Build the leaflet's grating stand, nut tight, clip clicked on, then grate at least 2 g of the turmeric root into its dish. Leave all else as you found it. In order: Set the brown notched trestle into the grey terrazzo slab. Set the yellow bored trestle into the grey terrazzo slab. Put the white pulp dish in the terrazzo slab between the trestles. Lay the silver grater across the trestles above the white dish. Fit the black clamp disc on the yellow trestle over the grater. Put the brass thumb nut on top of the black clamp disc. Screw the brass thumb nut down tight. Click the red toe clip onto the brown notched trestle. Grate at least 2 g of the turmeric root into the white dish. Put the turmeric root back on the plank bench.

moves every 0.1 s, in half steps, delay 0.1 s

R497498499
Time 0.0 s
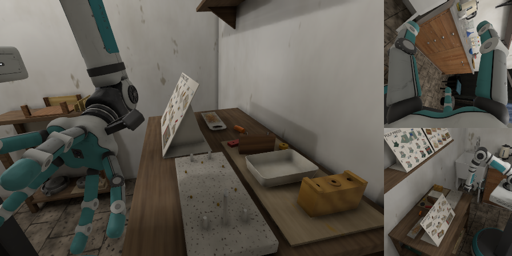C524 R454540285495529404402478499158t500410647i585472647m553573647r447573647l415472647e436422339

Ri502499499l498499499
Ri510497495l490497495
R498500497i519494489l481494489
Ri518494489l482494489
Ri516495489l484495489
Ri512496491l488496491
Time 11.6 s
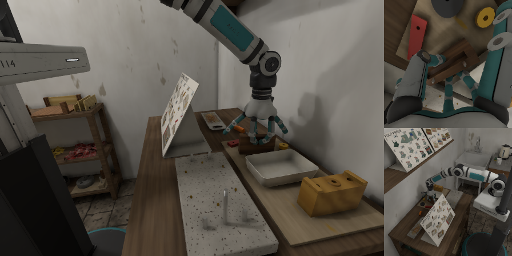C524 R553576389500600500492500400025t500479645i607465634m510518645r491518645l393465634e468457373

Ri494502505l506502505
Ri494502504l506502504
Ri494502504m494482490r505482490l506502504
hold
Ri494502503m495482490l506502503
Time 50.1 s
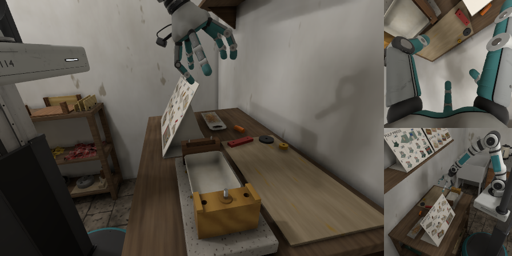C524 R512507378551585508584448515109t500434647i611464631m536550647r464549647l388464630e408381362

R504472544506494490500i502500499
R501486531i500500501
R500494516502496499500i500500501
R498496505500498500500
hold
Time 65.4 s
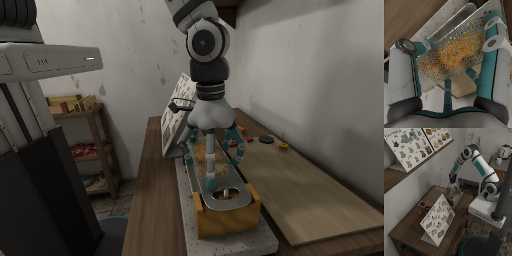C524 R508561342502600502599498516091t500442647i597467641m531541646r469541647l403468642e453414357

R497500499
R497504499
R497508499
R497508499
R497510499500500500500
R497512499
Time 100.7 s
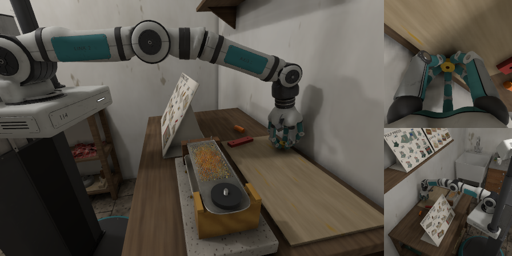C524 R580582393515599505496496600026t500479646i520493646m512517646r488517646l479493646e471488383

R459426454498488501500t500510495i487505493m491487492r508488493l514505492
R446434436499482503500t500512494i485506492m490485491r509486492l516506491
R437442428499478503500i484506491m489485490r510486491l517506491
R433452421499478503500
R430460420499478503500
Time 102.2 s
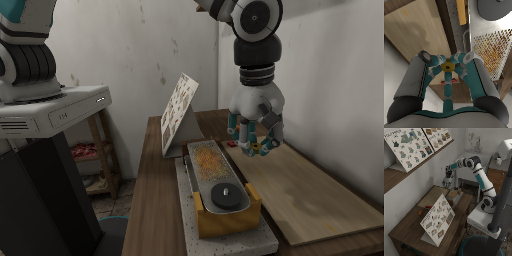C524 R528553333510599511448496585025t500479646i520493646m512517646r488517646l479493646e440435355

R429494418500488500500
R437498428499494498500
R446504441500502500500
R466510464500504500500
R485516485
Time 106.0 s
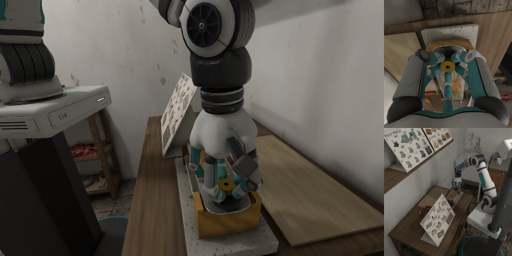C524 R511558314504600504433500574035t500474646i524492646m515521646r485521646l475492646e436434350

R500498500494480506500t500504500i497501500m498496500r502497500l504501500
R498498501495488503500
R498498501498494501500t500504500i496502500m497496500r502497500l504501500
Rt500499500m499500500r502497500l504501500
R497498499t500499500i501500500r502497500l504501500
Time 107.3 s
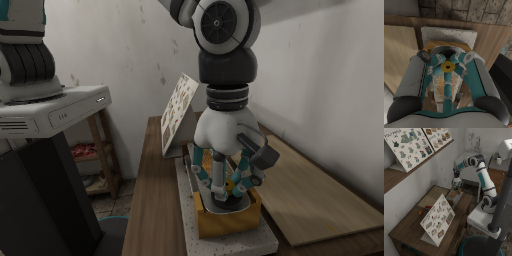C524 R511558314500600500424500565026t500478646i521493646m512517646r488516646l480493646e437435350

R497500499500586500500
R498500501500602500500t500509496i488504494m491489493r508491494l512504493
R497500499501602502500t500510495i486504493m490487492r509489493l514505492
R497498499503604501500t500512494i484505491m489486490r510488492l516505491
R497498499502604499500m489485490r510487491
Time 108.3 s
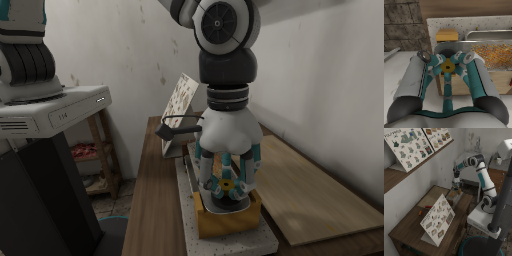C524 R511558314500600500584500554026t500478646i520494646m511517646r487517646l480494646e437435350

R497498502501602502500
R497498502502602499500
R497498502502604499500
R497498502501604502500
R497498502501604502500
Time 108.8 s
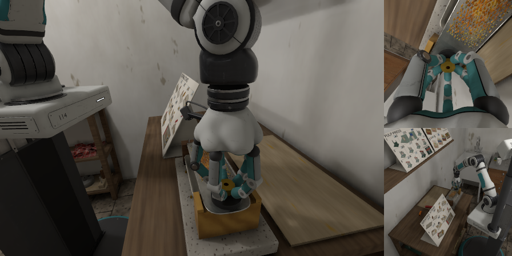C524 R511558314500600500592500461026t500479646i520494646m512517646r487517646l480494646e438435350

R497498502502604499500
R497498502502602499500m488485489r511487491l516506491
R497498502502602499500
R497498502500604500500
R497498502501604502500
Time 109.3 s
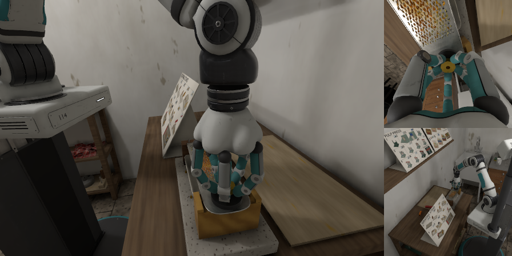C524 R511559314500600500519500402026t500479646i520494646m512517646r488517646l480494646e438435350

R498498501503602501500
R498498501502602499500i483504491m487485489l515505492
R498498501500604500500
R498498501500604500500
R498498501502604499500
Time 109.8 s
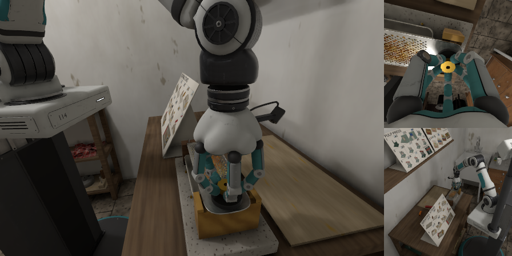C524 R511559314500600500430500429026t500479646i520494646m512517646r488517646l480494646e438435350

R498496501502602499500
R498496501500602500500
R498498501500604500500
R498498501500596500500
R498496501500560500500
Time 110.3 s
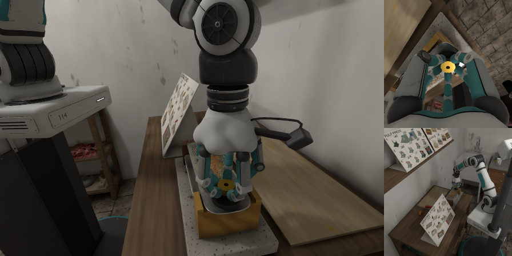C524 R511559314500600500401500516026t500478646i520493646m512517646r488517646l480494646e438435350

hold
Rt499510495i486504493m488487491r509490494l513504494
R498496501500500500500t499508496i489503495m490489493r507492495l510503495
hold
Rt500506497i491503496m492492495r505494496l508503496
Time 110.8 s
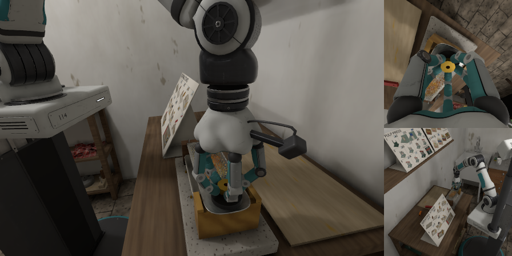C524 R511558314500600500403500525026t500478646i521493646m512517647r488517646l480494646e438435350

R498498501500502500500t500502499i497501499m497497498r502498499l503501499
Rt500499500i500500499m500500499r500501500l499500500
Ri500500499m500501500
R498500501502498499500i500500499r500501500
Rt500499500i501500500m500501500r499501500l499500500
R497500499500492500500t500497500i502499500m501502500r498502500l497499500
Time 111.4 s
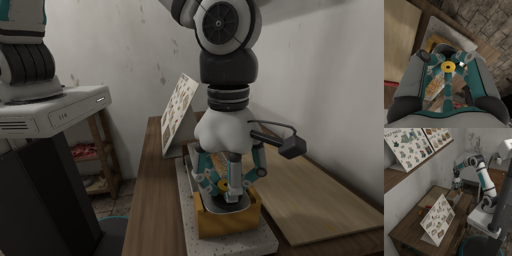C524 R511559314500600501403500525030t500477646i523493646m513519647r487519646l479493646e438435350

R497500499497456499500i503499500
R498498501499418498500i502499500r498502500
R498498501500400500500m502502500l497499500
R497498499500398500500t500499500i501499500r499502500
R497498499499396498500
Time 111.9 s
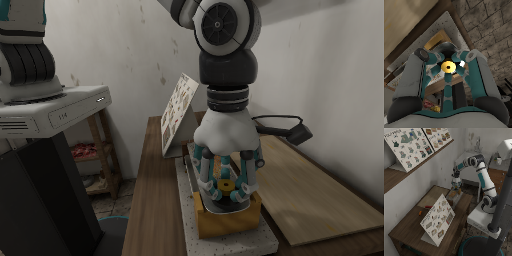C524 R511559314500600500406500465036t500474646i525492646m515521647r485521646l475492646e438435350

R497498499499396498500
R498498501498398501500
R498498501498398501500
R498498501500396500500
R497498499500396500500
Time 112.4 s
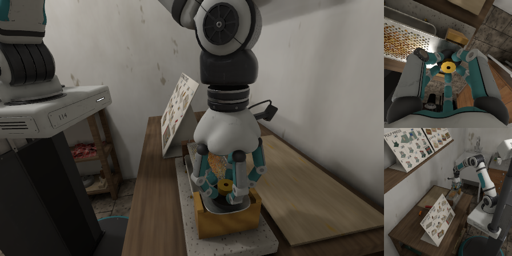C524 R511559314499600500476500403038t500473646i526491646m516522647r484522646l474492646e438435350

R499498498499396498500
R500498500499396498500
R498498501500398500500
R498498501500398500500
R497498499500396500500
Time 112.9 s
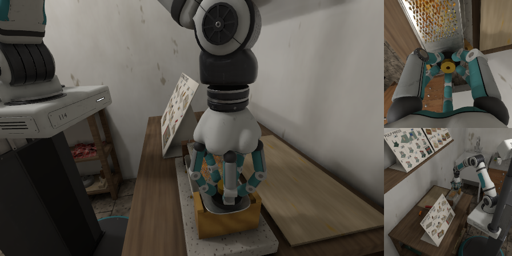C524 R511559314500600500567500426038t500473646i526491646m516522647r484522646l474492646e438435350

R497498499498396501500
R498498501497396499500
R498498501499396498500
R498498501500398500500
R497500499500398500500
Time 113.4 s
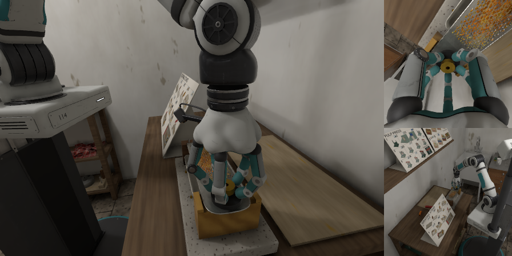C524 R511559314500600500599500515038t500473646i526491646m516522647r484522646l474492646e438435350

R498500501500396500500
R498498501497396499500
R498498501497396499500
R497498499500398500500
R497498499500398500500
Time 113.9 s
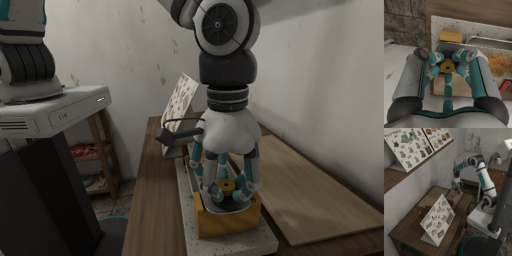C524 R511559314500600500543500590038t500473646i526491646m516522647r484522646l474492646e438435350

R497498499499396498500
R498498501499396498500
R498498501499396498500t500501500m499498499r500499500l501500500
R498498501498396501500t500504500i496501500m497495499r502496500l504501500
R497498499498404501500t500508500i493503500m497496500
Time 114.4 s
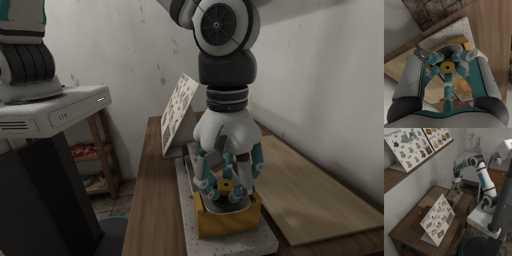C524 R511559314500600500449500586037t500473646i526491646m515521646r484522646l474492646e438435350

R499498498500440500500t500504500i496501500m498496500r502497500l504501500
Rt500498500i496502500m498496500r503497500l504501500
Rt500497500i501499500m499498500r503497500l504501500
R498498501499508498500t500501500i499500500r501500500l501500500
R498498501500544500500t500507498i492502496m495494496r504495496l507503496
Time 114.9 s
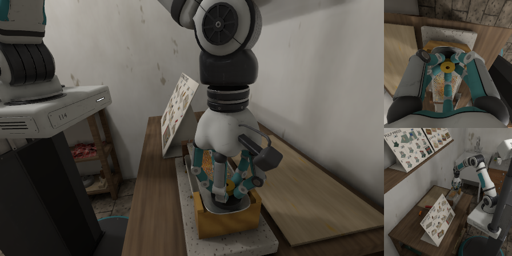C524 R511559314500600500422500563030t500475647i522493647m513517647r487518647l479493647e438435350

R498500501500582500500t500512495i485505492m491488492r508489492l513505492
R498500501500600500500t500514493i482506490m488485489r510485490l518505490
R498498501502602499500r509486491
R498496501502604499500t500512494r508486492
R497496499500604500500m489486491l516505491
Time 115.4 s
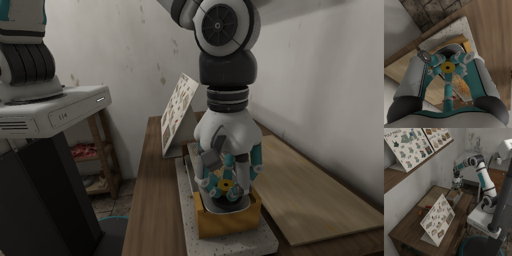C524 R511559314500600500491500600025t500478646i520494646m512516646r489517645l480493646e438435350

R497496499501604502500
R497496499502604499500
R497496499502604499500
R498496501502604499500
R498496501501604502500
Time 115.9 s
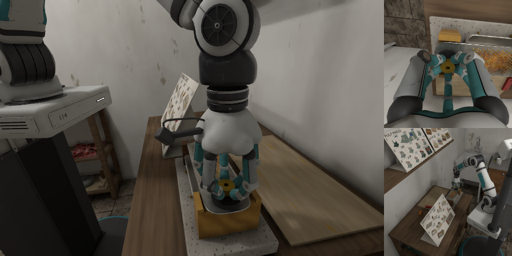C524 R511559314500600500578500563026t500478646i520494646m512516646r488517646l480494646e438435350

R497496499501602502500
R496496500502602499500
R496496500502604499500
R496496500500604500500
R497496502501604502500
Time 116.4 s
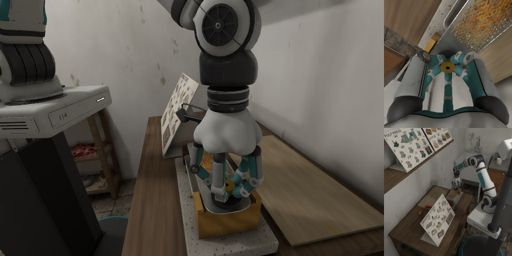C524 R511559314500600500596500471026t500479646i520494646m512517646r488518646l480494646e438435350

R497496502503604501500
R496496500502604499500i484503492m490485490l516505491
R497496502500604500500
R497496502500604500500
R497496502502604499500
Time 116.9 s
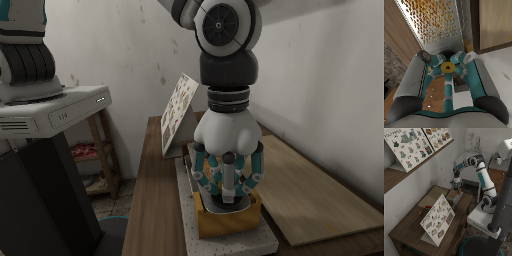C524 R511559314500600500529500404026t500479646i520494646m512516646r489518646l480494646e438435350

R497496502502604499500
R497496502503604501500
R497496502501602502500
R497496502500602500500
R497496502500604500500
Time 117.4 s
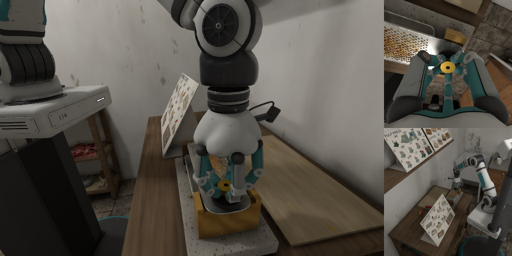C524 R511559314500600500438500422025t500478646i520494646m513516646r489517646l480494646e438435350

R498496501502604499500
R499496503502604499500t500512494i483505491m488486490r507486492l515505492
R498496501500604500500
R498496501500596500500
R498496501500560500500
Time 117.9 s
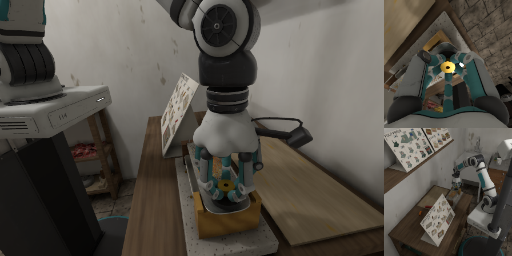C524 R511559314500600500400500508025t500478646i520494646m512516646r489517646l480494646e438435350

hold
R498496501500504500500
hold
hold
hold
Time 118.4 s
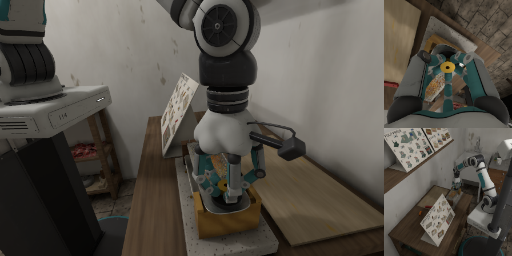C524 R511559314500600500403500526025t500478646i520494646m512516646r488517646l480494646e438435350

hold
R498494501
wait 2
Rt500507497i491502496m494493495r504493496l508503496
R498494501502502499500t500499500i499500500m500499500r500499500l501500500
Ri501500500m500501500r500501500l499500500
R498496501500498500500
R498498501t500500499i500500499m500501499r500500499l499500499
R498500501500492500500t500499499i500500499r499500499
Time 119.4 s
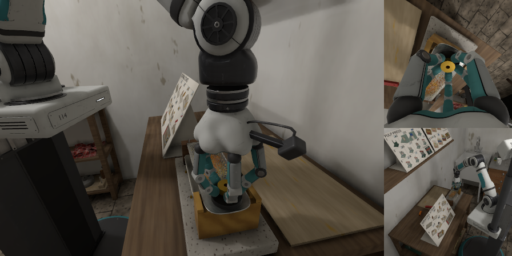C524 R511559314500600500403500525029t500476646i522493647m513518647r488519646l478493646e438435350

R498498501500456500500t500496500i503499500m502502500r497502500l497499500
R498498501500418500500t500497500i503498500m502502500
R498498501499400498500t500499500i503498499r499502500
R498500501499398498500i501499500
R497498499498398501500t500500501i501500500m501502500r499501500
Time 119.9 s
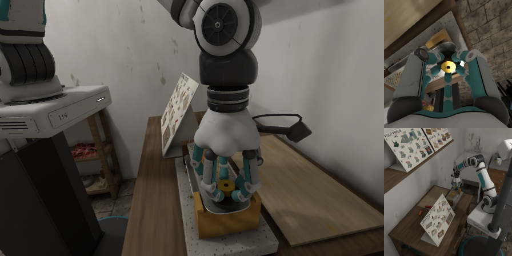C524 R511559314500600500410500456035t500474646i525492646m515520646r486521646l475492646e438435350

R497498499498396501500l499499500
R498498501499396498500t500499500
R498498501499396498500t500499500r499501501
R497498499500396500500
R497498499500396500500
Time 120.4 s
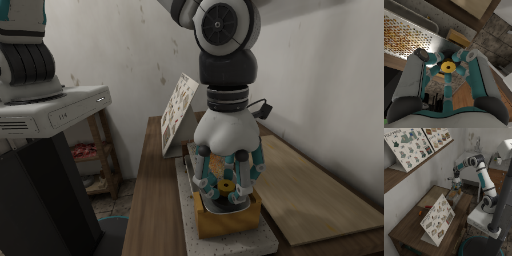C524 R511559314500600500486500401038t500473647i526492646m516522646r484522647l474491646e438435350

R498498501500398500500
R498498501500398500500
R498498501499396498500
R497498499497396499500
R497498499498396501500
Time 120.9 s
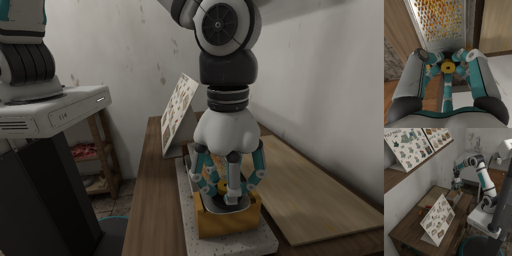C524 R511559314500600500574500433038t500473647i526492646m516522646r484522647l474491646e438435350

R498498501500398500500
R500498500500398500500
R497498499499396498500
R498500501499396498500
R498498501498396501500
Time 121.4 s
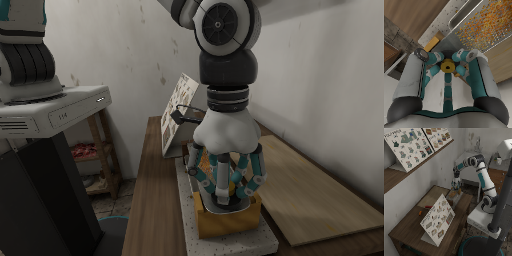C524 R511559314500600500597500524038t500473647i526492646m516522646r484522647l474491646e438435350

R498498501498396501500
R498498501499398498500
R497498499499398498500
R497498499500396500500
R497498499498396501500
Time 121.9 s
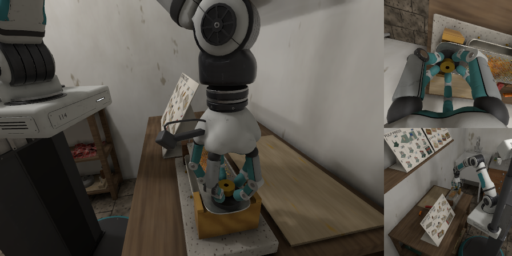C524 R511559314500600500534500594038t500473647i526492646m516522646r484522647l474491646e438435350

R498498501499398498500
R498498501499398498500
R497498499499396498500t500502500i499500500m499499500r501498500l501501500
R497498499498396501500t500505500i496501500m497496500r503496500l504502500
R498498501498404501500t500505500r503496500
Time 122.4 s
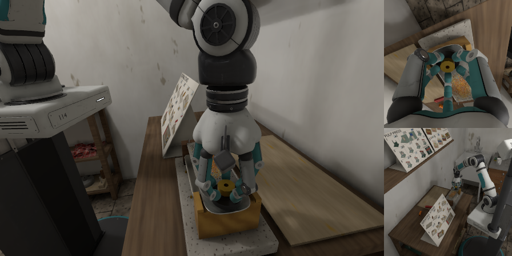C524 R511559314500600500441500581035t500475647i525492646m515521646r485521647l475492646e438435350

R500498500500440500500t500505500i496501500m497496500r503495500l504501500
Rt500500499i496501500m497496500r503495500l504501500
Rt500499500i500499500m497496500r503496500l504501500
R498498501499506498500t500503499i497501499m498497499r503497498l503501499
R498500501500542500500t500509497i491503495m494492495r507491494l509503495
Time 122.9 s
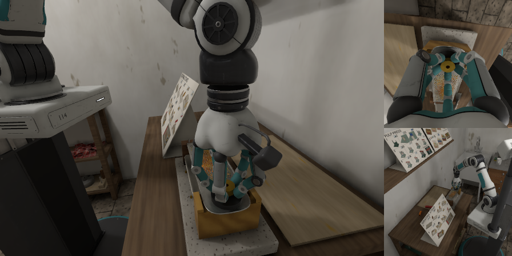C524 R511559314500600500423500564028t500476647i523493647m513517647r488517648l479493647e438435350

R497500499500582500500t500514494i484505491m490487490r510486490l515505491
R497500499502600499500t500514493i482506490m488485489r510484489l517505490
R497498499502604499500m489486490
R497498499501604502500
R498498501501604502500i484505492
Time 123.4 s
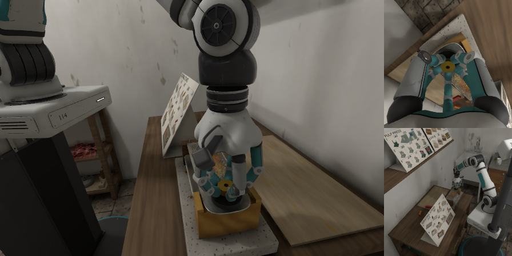C524 R511559314500600500501500600025t500478646i521494645m512516646r489516646l480493646e438435350

R498498501500604500500
R496496500500604500500
R496496500502604499500
R496498500502604499500
R496496500503604501500
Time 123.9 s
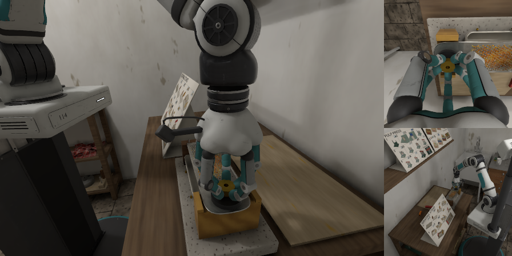C524 R511559314500600499583500555025t500479646i520494646m512517646r488517646l480494646e438435350

R497496502503604501500
R497498502500604500500
R497496502500602500500i484504492l516506491
R497496502503602501500
R497496502503604501500
